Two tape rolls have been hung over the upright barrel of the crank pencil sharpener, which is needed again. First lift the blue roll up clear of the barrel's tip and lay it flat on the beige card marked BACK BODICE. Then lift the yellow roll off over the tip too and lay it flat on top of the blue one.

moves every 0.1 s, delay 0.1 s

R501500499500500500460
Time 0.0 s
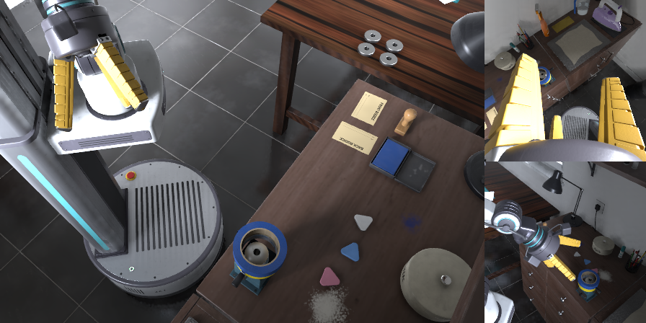C559 R453608338528572437413491451100e410560437

R503503499500498501460
R506506499500496503460
R510511498500493505500
R513516498500490507500
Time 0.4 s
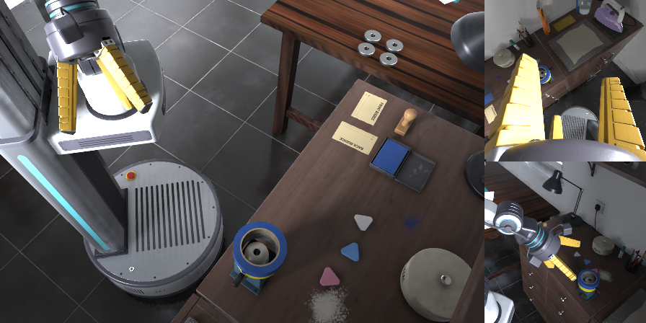C559 R455609338528573438416488448098e410560436

R516519497500487509460
R517521497499486509463
R518522497499485509500
R519522498499485509500
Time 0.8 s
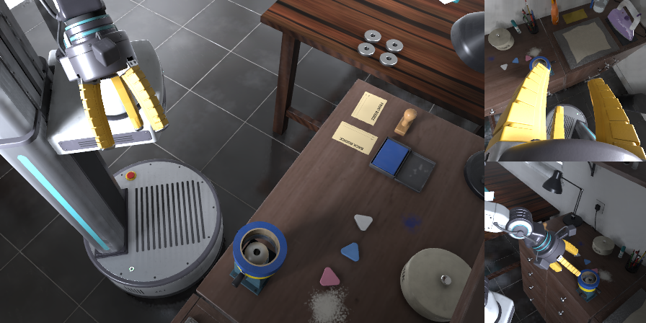C559 R460618336530576443429478433067e412558430

R519522498499485509500
R518522498499485509500
R518522498499485509500
R519522498499484509500
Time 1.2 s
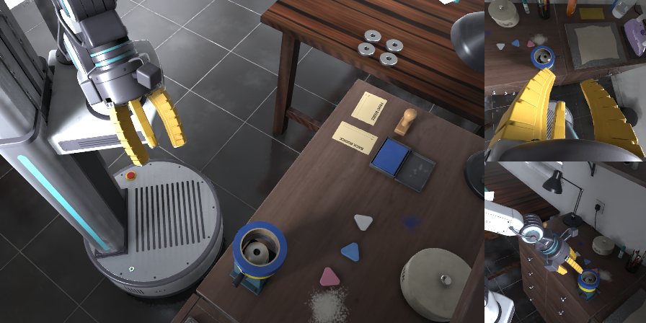C559 R467626335531580448447469421051e416556421

R519523497499484509500
R519523497499485509500
R518523498499485508500
R518523498498485508500
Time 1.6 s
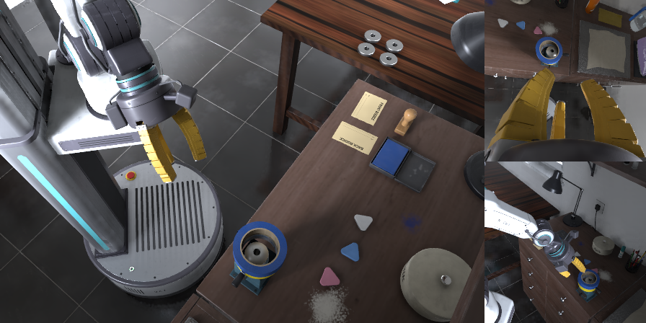C559 R475637334531584455475462411051e422555410

R518523497498484508500
R518524497499484508500
R518524497499484508500
R518524498499484508500
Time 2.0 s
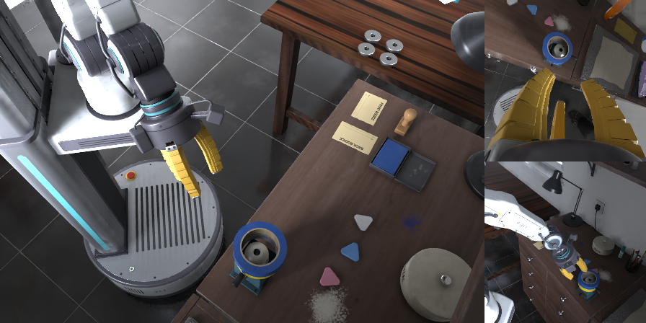C559 R481646332531586460498458409051e429556400

R518525498498484507500
R518526497498485507500
R518526497498484507500
R518526497498484507500
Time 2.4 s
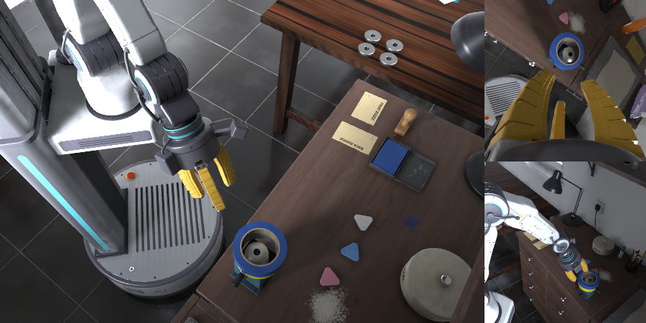C559 R489659331529589466528458414051e439559391

R517527496498484507500
R517528496498484507500
R515528496498486506500
R512525496498488505500
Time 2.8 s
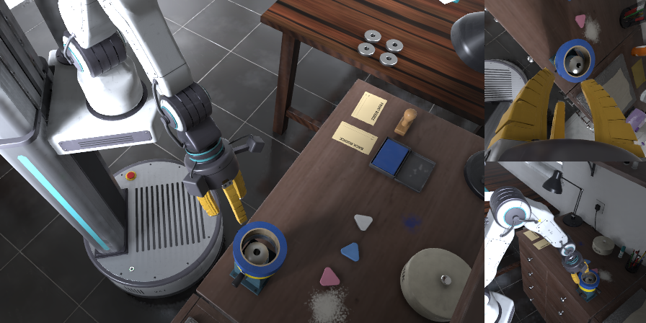C559 R496671329527591470552460425051e448565381

R509520497499491503500
R506515498499494502500
R504509499499497501500
hold
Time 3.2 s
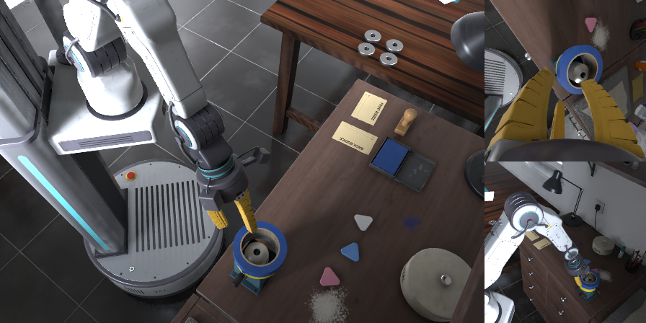C559 R499679327526592472562461432051e455571375

hold
R500500501
hold
R501502500
R501509498
R502516497
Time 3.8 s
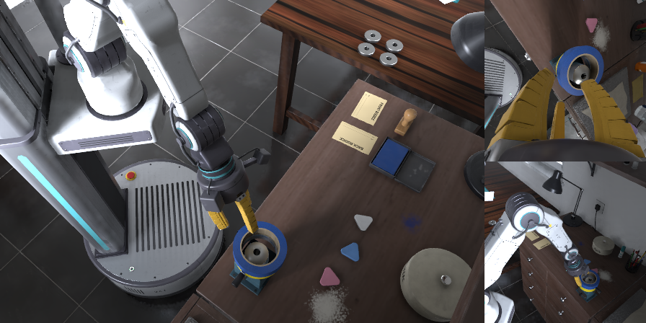C559 R500680327527592472563461432051e456571375

R502520497
R502520497
R501516498
R501511500
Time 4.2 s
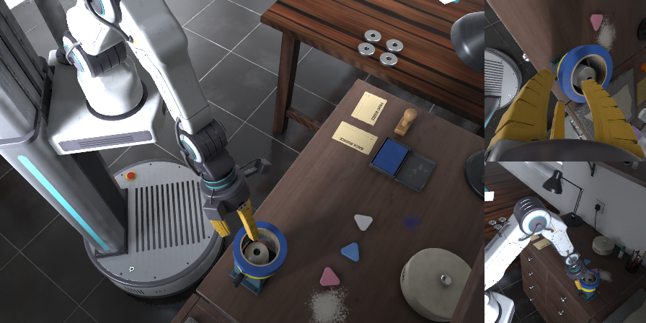C559 R500687326526592472563461432051e459576370

hold
hold
R500500501500500500460
R500500500500500500460
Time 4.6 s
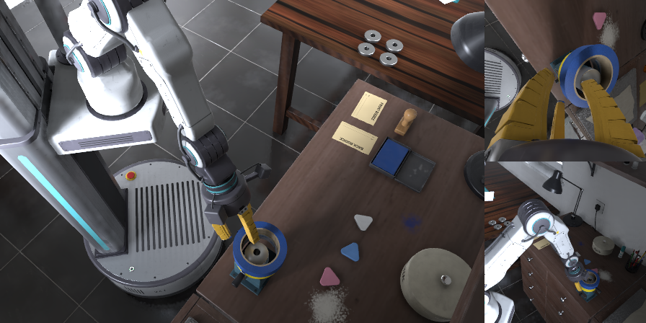C559 R500690326526592472563461432051e461578369

R500500500500500500460
hold
hold
R500500501500500500460
R500500500500500500462
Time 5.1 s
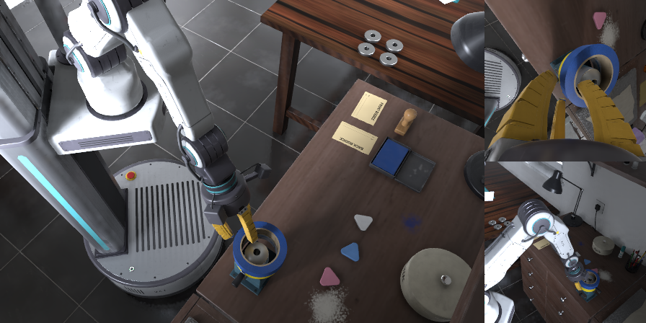C559 R500690326526592472562461432037e461578369

hold
R501500500
hold
hold
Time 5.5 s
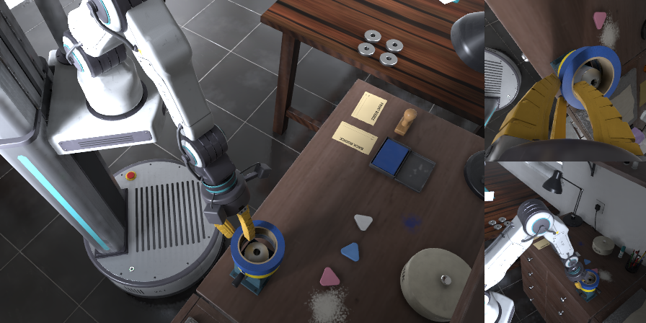C559 R500690326526592472562461432024e461578369

hold
R500493500
R501484501
R503474503499498500500
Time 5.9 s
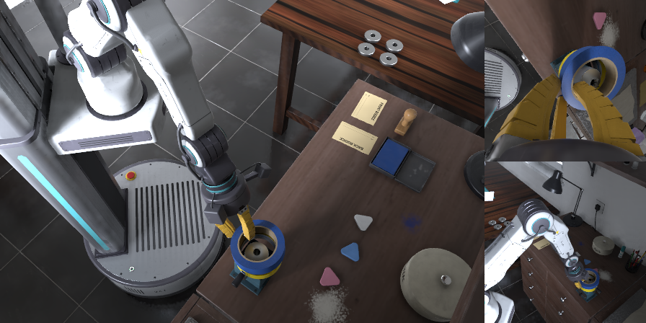C559 R500689326526592472563461432023e460577369

R507470509500497500500
R518474522500493500500
R529482534501489501500
R535491541501486501500
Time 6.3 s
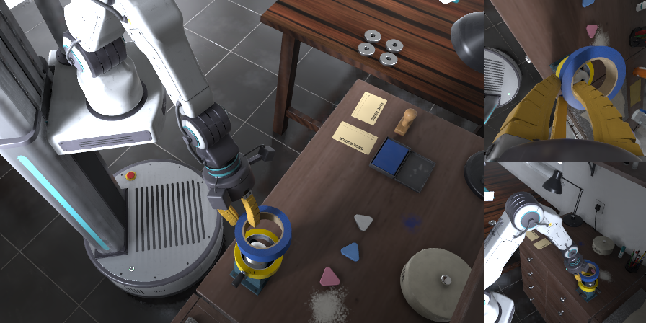C559 R504678330528592473566461436023e457571377

R538496545501486501500
R538499547501486501500
R539500547501486501500
R539500547500486501500
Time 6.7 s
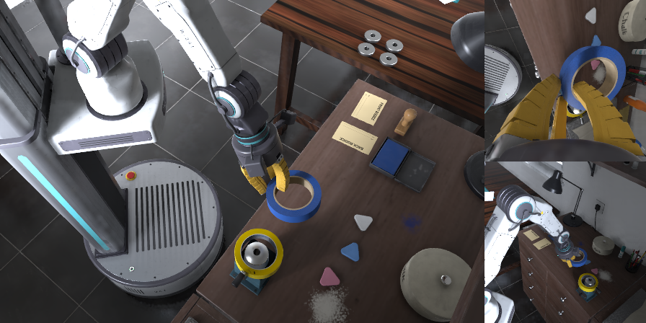C559 R519676348530593480579464451023e462570385

R538500547500486501500
R537501547500486501500
R538501547500487501500
R538503547501488501500
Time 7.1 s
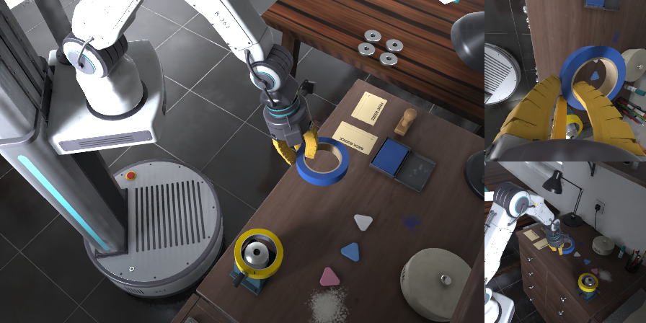C559 R533676365532594487587466466023e470573392

R537506546501488501500
R536510545500488502500
R535514544500489502500
R533521542500491502500
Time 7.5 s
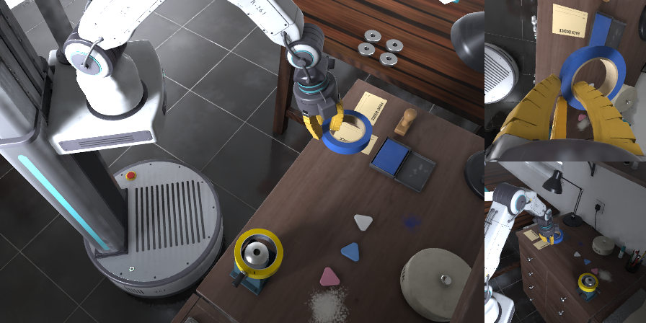C559 R550678386531595494594469485023e480580400

R530528539500492502500
R526537533500493503500
R521542526500494504500
R513542517500496503500
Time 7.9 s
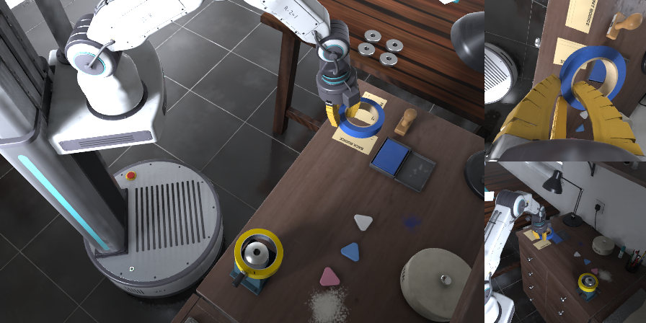C559 R563690403526596498596474497023e493594407

R506538509500498502500
R502528503500500501500
R501517500500500501500
R500508499
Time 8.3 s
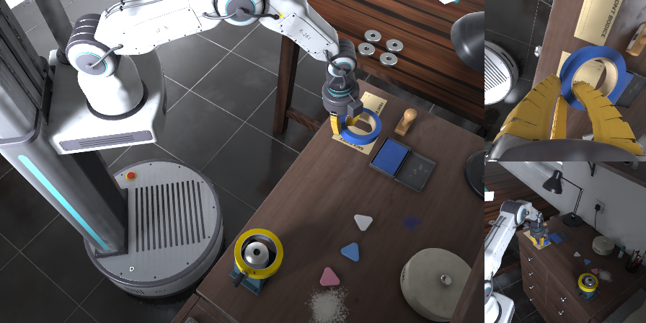C559 R567707408522598499598478500023e500608409

hold
hold
hold
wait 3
R500498499
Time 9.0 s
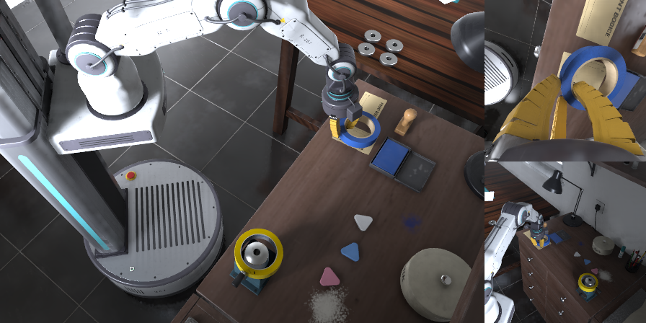C559 R567709408521598499598479501023e501610409

hold
hold
hold
R499505499
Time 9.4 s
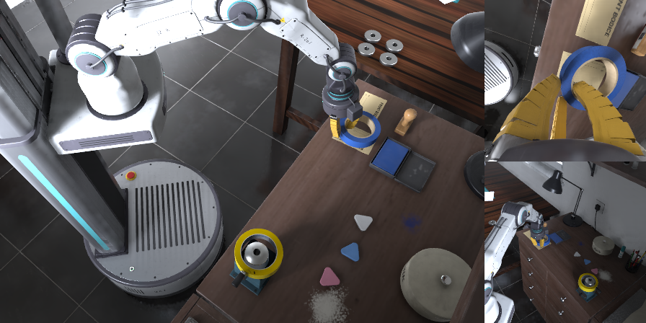C559 R567708407521598499598479501023e501610409

R499511499500501501500
R500513499
R500511499500500501500
R500508499
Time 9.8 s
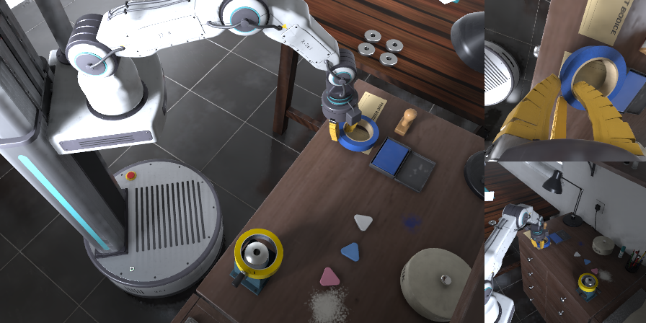C559 R568713407520598499598480500023e502613409

R500506499
hold
hold
hold
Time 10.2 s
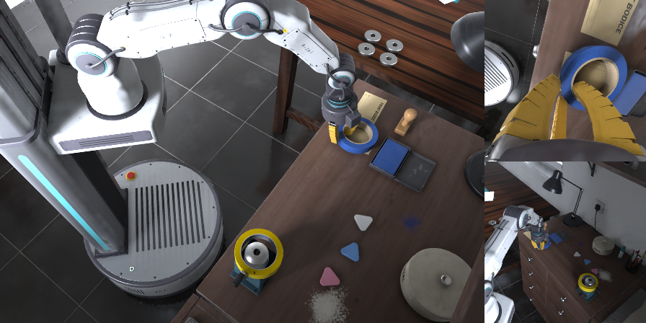C559 R568715407519598499598481500023e503615409

hold
R499500500500500500515
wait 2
R500500499
hold
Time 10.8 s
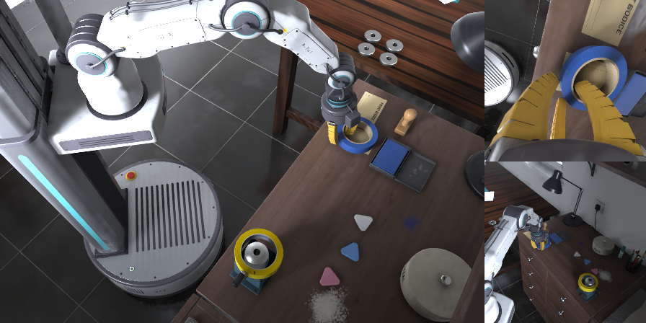C559 R567715407519598499598481500036e503615409

hold
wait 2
R500491499500500500514
R499480499500500499500
R499467499500500498500
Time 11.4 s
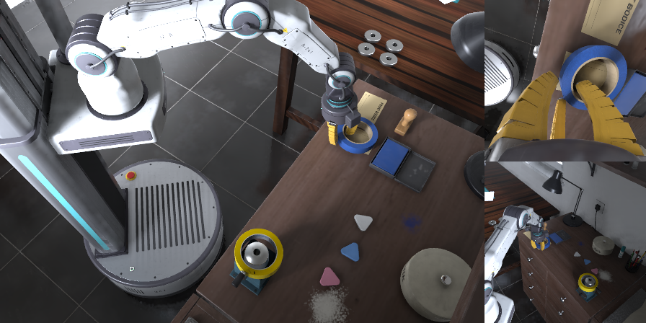C559 R567714407519598499598481500036e502614409

R497459497500501497500
R491454490500503496500
R484455482500504495500
R477461475500507494500
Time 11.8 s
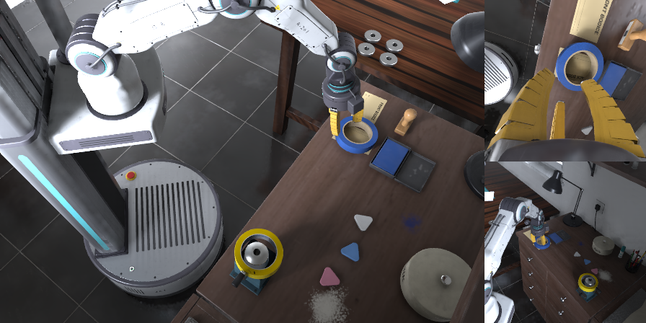C559 R567700406523597499597477499051e496600408

R471469469500509494500
R467478464500510494500
R466484462500511493500
R465489460500512493500
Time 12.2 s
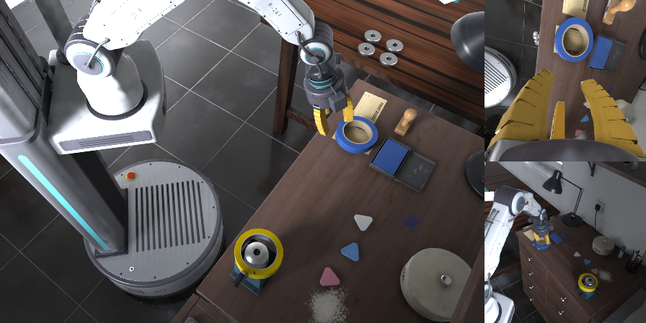C559 R554683393533594495593466486051e484583402

R464492459499512494500
R464495458499513494500
R464497458499514494500
R463499458499514494500
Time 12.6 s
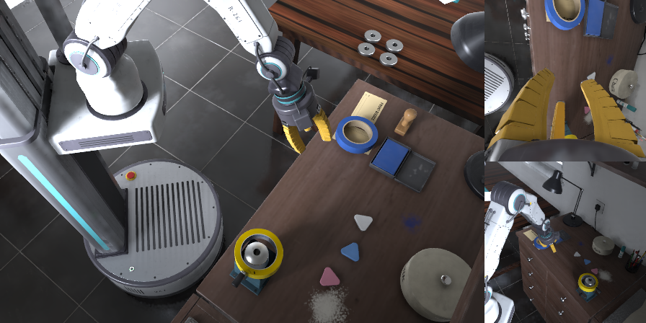C559 R539680376541590488585457470051e472574396

R463500458498514494500
R463500457498515494500
R463500457498515494500
R463501457498515494500
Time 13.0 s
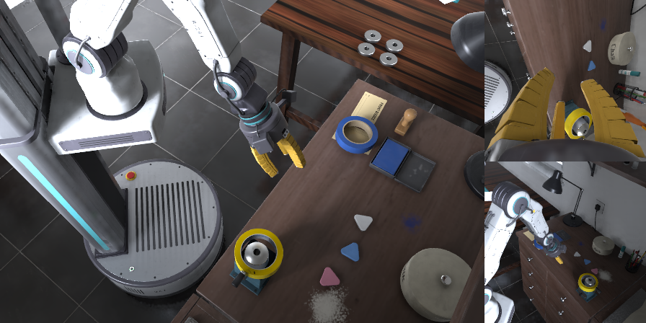C559 R523679359546586477572448454051e465570389

R463502457497516495500
R464505456497516495500
R466508458497515495500
R472512464497513496500
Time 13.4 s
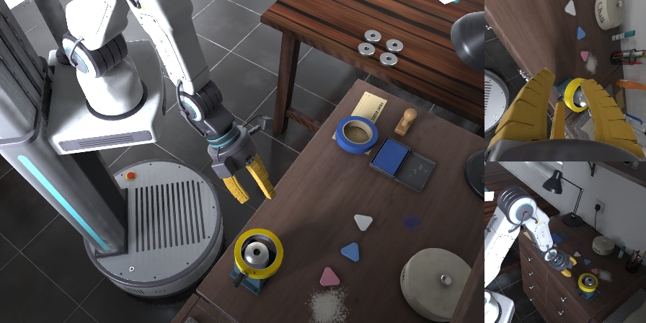C559 R508680342547580463555441441051e459570381

R479516470497510497500
R488516480
R496513489499503500500
R499507495
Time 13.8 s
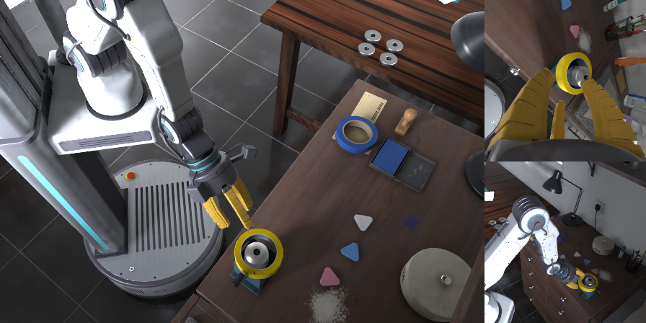C559 R499686330544577454543437436051e460575371

R499503498
hold
hold
R500500501500500500500
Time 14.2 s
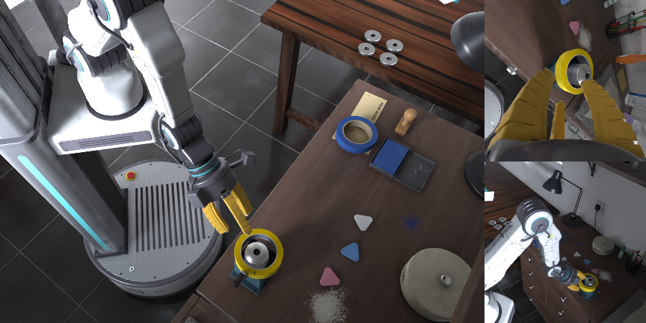C559 R499688328544577453542436435051e460577369

hold
R502504500
R503510498
R504516498
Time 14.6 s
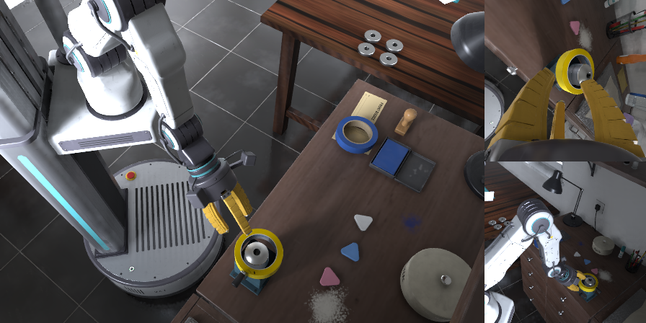C559 R499688328544577453542436435051e461577369

R504518498
R503516499
R502512499
R502508500
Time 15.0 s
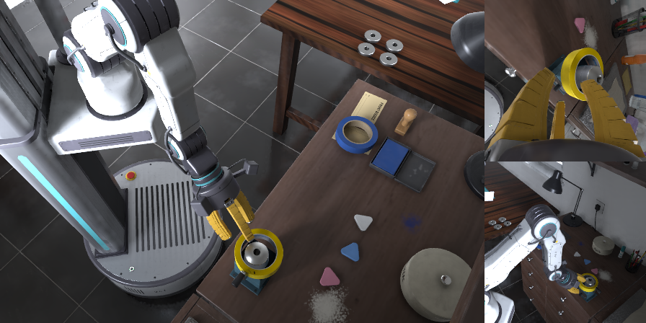C559 R500696327544577453542436435051e465583365

R500504501499499500500
R499502502501499501500
R498501503503500503500
R498500503506499506500
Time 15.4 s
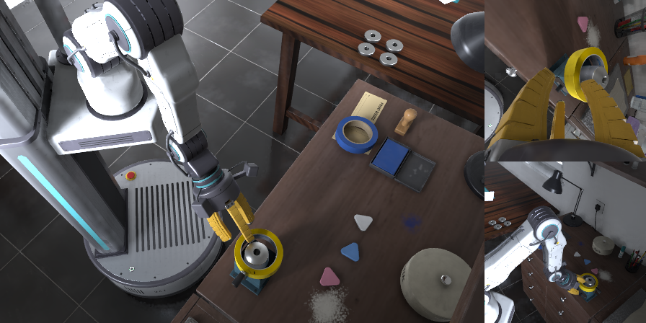C559 R500698328544577454543437436051e466585364

R497500504508499509500
R497500504510499510500
R498501503511499511500
R499501502511499511500
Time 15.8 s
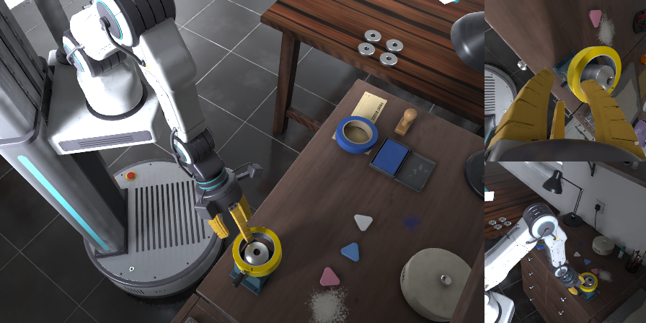C559 R499697329535586463550449430051e464582366

R499501501511499511500
R499501501508500508500
R500500501504500504500
hold
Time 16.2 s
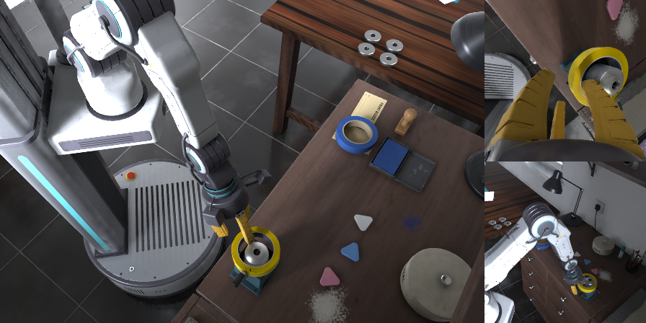C559 R499698329522595477557469424051e464581366

hold
R501500500500500500460
R502500499500500500460
R503500498499500500460
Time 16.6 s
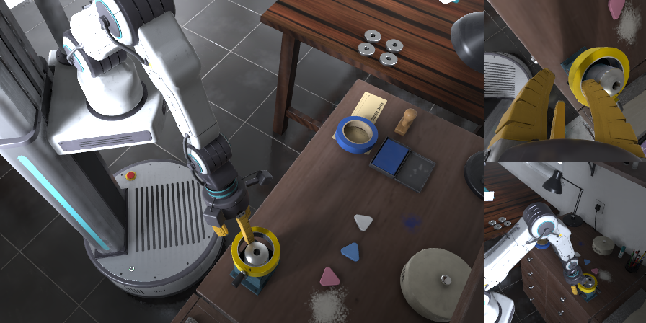C559 R499697329521595478557470424051e464581366

R503500497
R503500496
R503500496500500500460
R504499497500500500460
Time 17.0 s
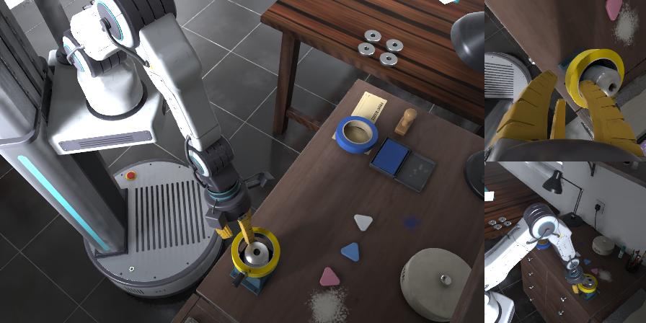C559 R500698328521595477557469424038e464582366

R503499497500500500466
hold
hold
R501499501500500500500
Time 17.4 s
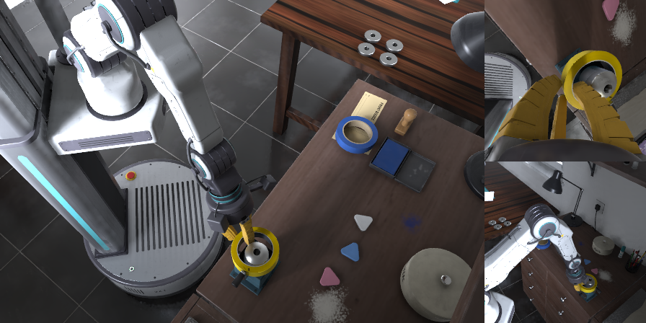C559 R501697326521595477557469424020e464583365

R501499502
R500498503
R500492503
R501485502
